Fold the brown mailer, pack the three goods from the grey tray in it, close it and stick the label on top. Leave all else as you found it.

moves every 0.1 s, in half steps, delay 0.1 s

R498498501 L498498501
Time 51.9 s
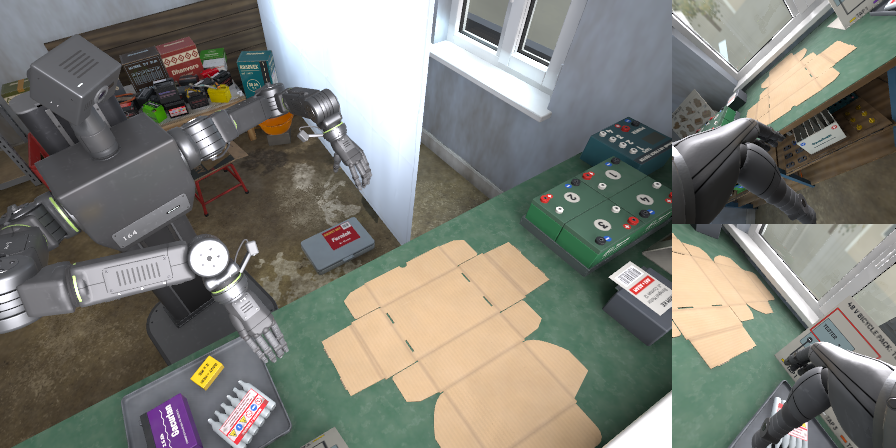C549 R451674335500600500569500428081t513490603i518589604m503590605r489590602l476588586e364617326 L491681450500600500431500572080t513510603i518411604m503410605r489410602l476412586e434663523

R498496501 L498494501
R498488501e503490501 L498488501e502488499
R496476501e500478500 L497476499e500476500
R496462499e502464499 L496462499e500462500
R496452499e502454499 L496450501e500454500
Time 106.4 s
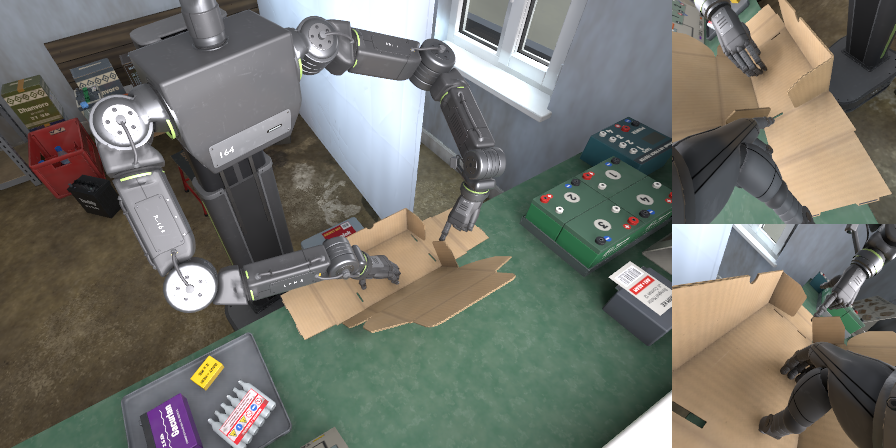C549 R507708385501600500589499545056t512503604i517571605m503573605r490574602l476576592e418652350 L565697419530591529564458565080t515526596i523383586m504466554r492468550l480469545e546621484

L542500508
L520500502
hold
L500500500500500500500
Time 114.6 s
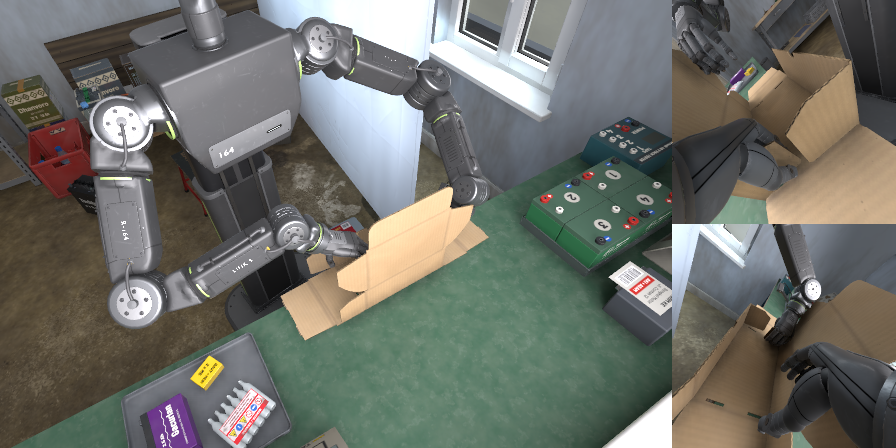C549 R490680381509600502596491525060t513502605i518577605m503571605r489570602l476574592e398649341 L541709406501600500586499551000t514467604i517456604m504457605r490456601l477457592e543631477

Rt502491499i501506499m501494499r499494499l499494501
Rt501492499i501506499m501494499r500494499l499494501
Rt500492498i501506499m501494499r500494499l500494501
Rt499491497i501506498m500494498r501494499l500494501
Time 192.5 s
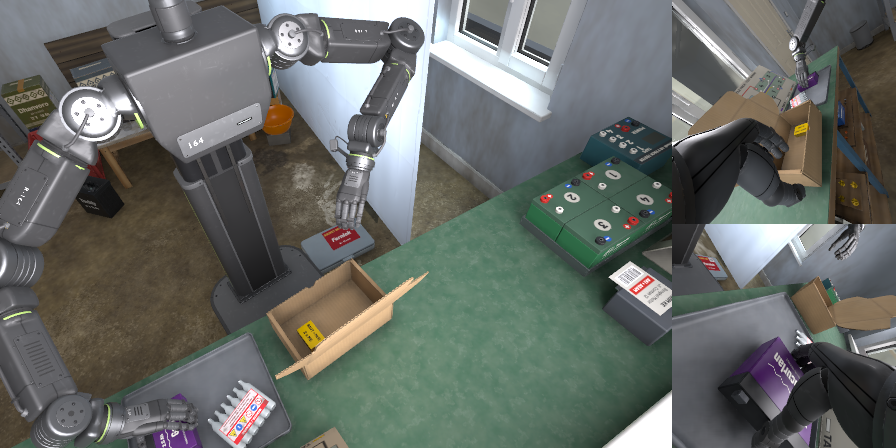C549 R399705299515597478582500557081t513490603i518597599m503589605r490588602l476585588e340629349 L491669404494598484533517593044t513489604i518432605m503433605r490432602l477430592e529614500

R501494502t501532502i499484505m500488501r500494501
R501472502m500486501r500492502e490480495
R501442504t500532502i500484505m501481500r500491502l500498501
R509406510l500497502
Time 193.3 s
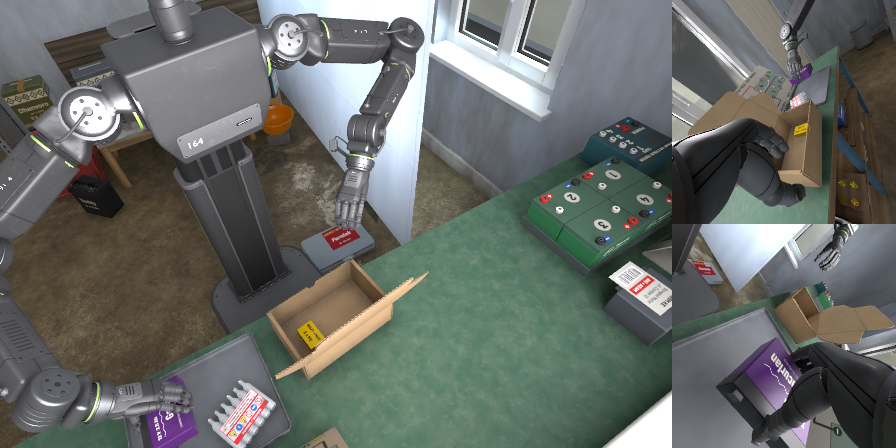C549 R404686304514596478582501557081t514494604i518590603m503587606r490587602l476583588e333619349 L490669404494598484533517593044t513489604i518432605m503433605r490432602l477430592e529614500

R595468590
R595472590501498497500e523506487
R595476590e531512484
R596478588499498498500e541522483
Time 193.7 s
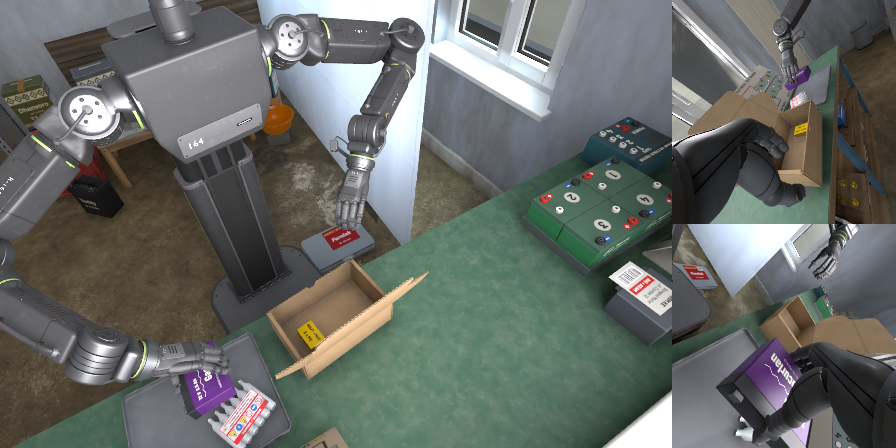C549 R421682320514597479582501557081t514494604i518590603m503587606r490587602l476583589e334619348 L491669404494598484533517593044t513489604i518432605m503433605r490432602l477430592e529614500

R600480586t496534501i499486503e553530482
R603484583e565534480
R604488581501498497500e576536481
R606492578e585538482
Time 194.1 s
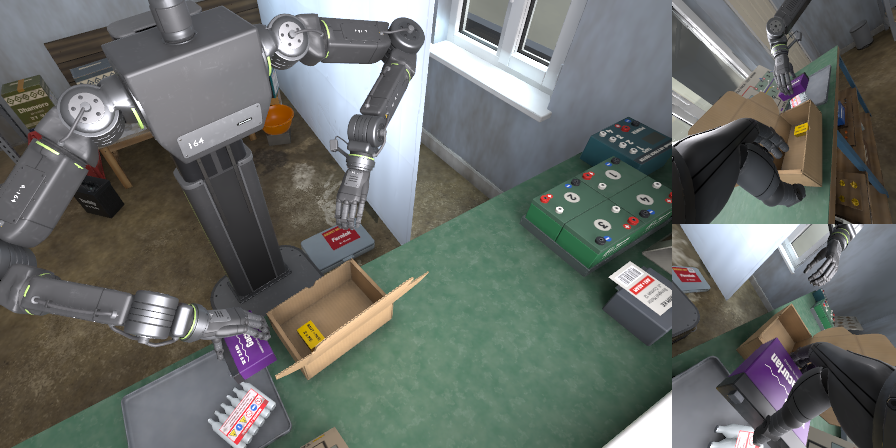C549 R440679335514597478582501558081t513494604i518590603m503587605r490587602l476583589e343623344 L491669404494598484533517593044t513489604i518432605m503433605r490432602l477430592e529614500

R607494576
R607496574499498498500
R608496573
R608496573i500488503r500493501
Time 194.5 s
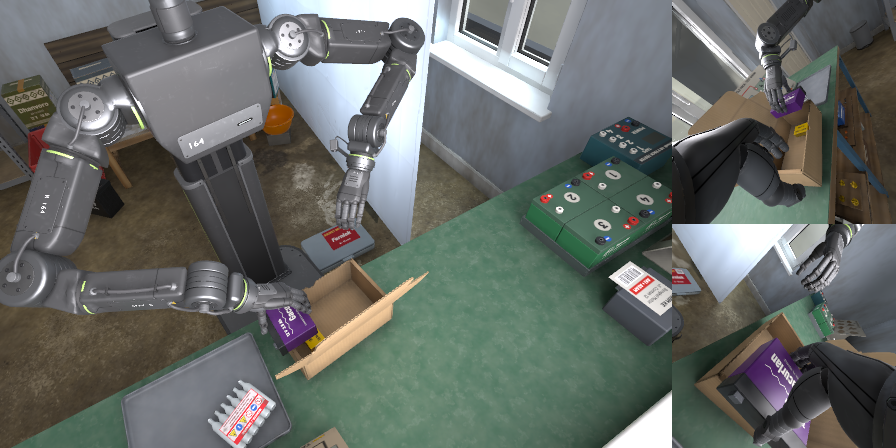C549 R459680348515597479581500559081t513494604i518590603m503587606r490587602l476583589e359630342 L491669404494598484533517593044t513489604i518432605m503433605r490432602l477430592e529614500

R608496573
R606496572
R599498570499498498500
R567496548
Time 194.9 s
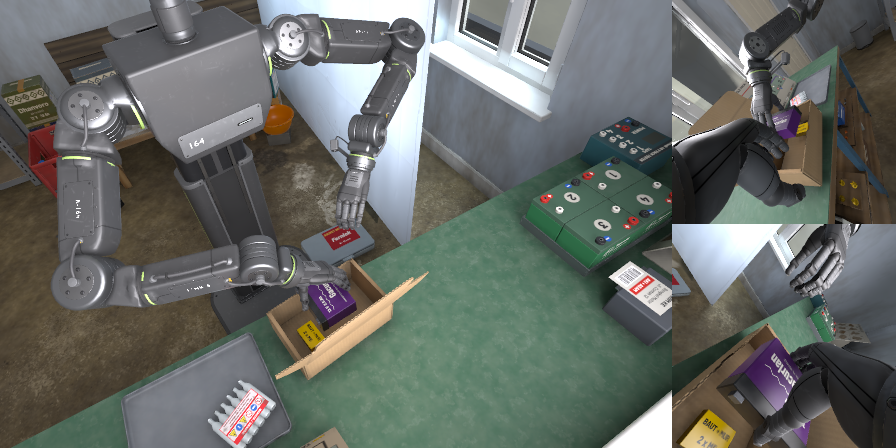C549 R479680360515597479581501559081t513494604i518590603m503587605r490587602l476583589e380637344 L491669404494598484533517593044t513489604i518432605m503433605r490432602l477430592e529614500

R530494524
hold
hold
hold
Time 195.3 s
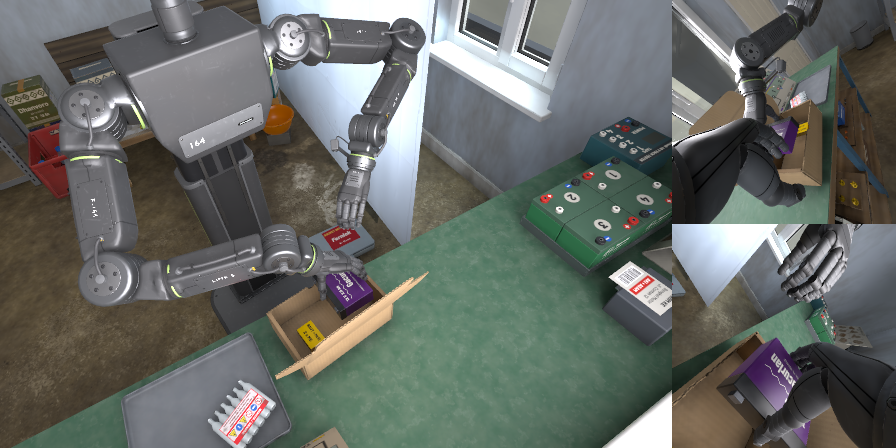C549 R486680365515597479580500559081t513494604i518590603m503587606r490587602l476583589e389638346 L491669404494598484533517593044t513489604i518432605m503433605r490432602l477430592e529614500

hold
hold
hold
Rt498534501i499489503r501492501
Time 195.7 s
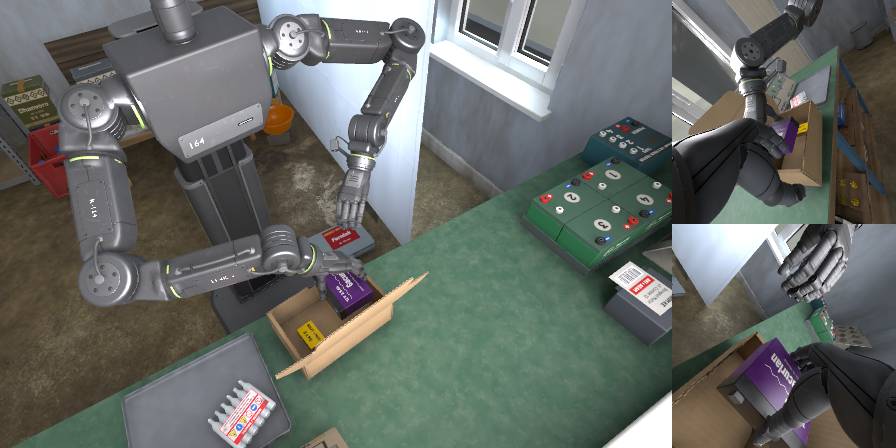C549 R486680365515597479580500559081t513494604i518590603m503587606r490587602l476583589e389639346 L491669404494598484533517593044t513489604i518432605m503433605r490432602l477430592e529614500

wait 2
R499528498
R501562497
R501588497
R499592498
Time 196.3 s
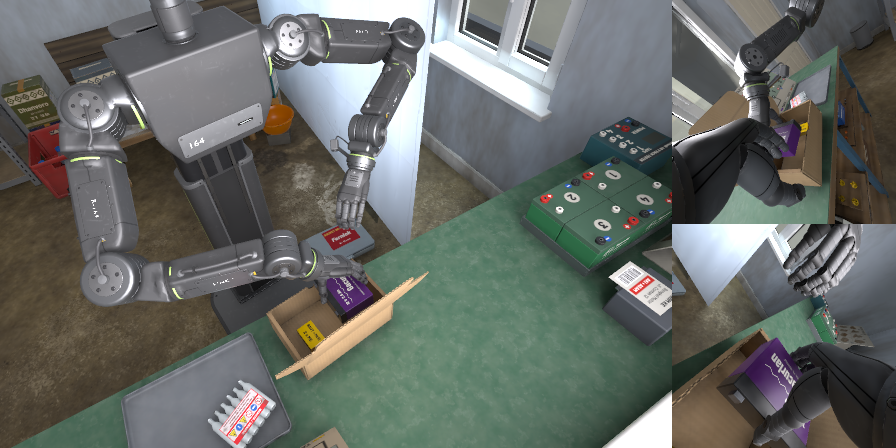C549 R486686365515597479580500559081t513494604i518590603m503588606r490587602l476583589e389640347 L491669404494598484533517593044t513489604i518432605m503433605r490432602l477430592e529614500

R498582501
R497566503
R494544502
R496526501
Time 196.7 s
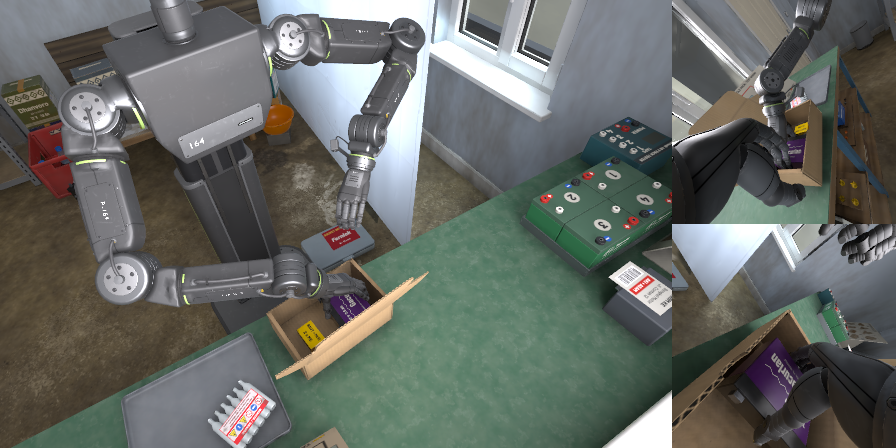C549 R487702364515597479580500560081t513494604i518590603m503588606r490587602l476583589e390646352 L491669404494598484533517593044t513489604i518432605m503433605r490432602l477430592e529614500

R496512501t498533501m500482500r500491502
hold
hold
hold
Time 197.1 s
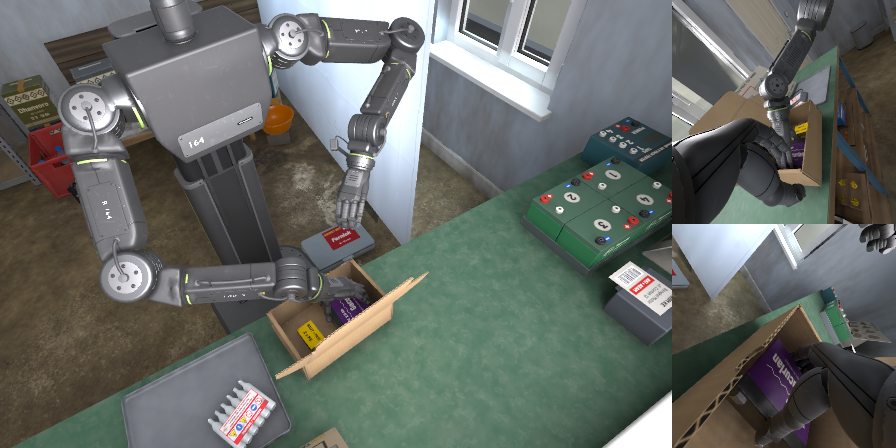C549 R487704364515596478581501559081t511494604i517590603m503587606r490587603l476583589e390647353 L491669404494598484533518593044t513489604i518432605m503433605r490432602l477430592e529614500

R497496499500500500500t501533502i500489503r501493501
hold
hold
hold
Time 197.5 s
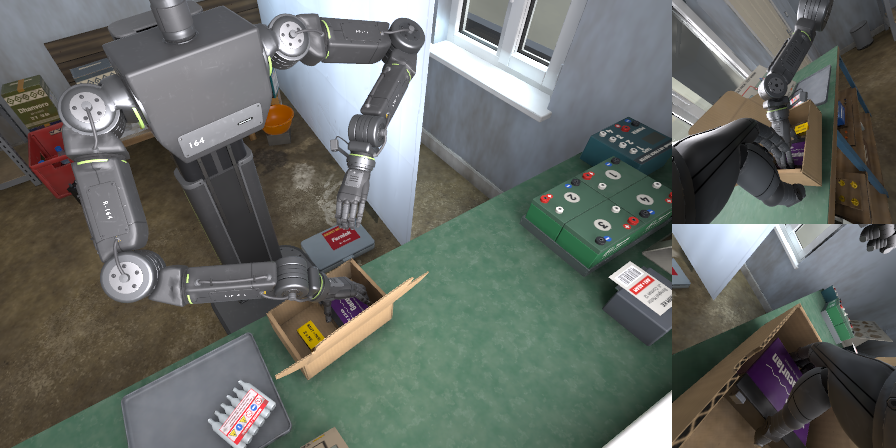C549 R487704364514597478581502559081t512493604i517590603m503587606r490587603l476583589e391647353 L491669404494598484533517593044t513489604i518432605m503433605r490432602l477430592e529615500

R496494501500500500500
hold
hold
hold
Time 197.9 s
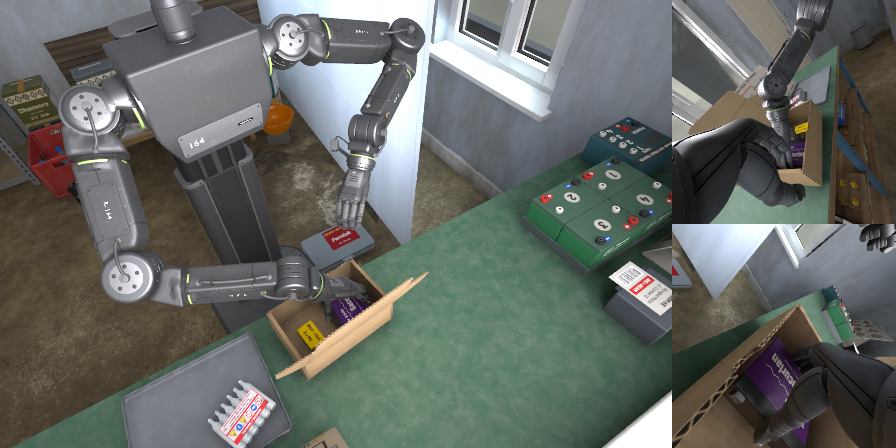C549 R487704364513597478581503559081t513494604i517590603m503587606r490587603l476583589e391646353 L491669404494598484533517593044t513489604i518432605m503433605r490432602l477430592e529614500

hold
R498498501t499516503i500495502m500491501r500496501
Rt499500500i500500501m500499500r500500501
Rt500499500i500501500m500501500r500501500l500501500
Ri500500499m500502499r500502500l500502499
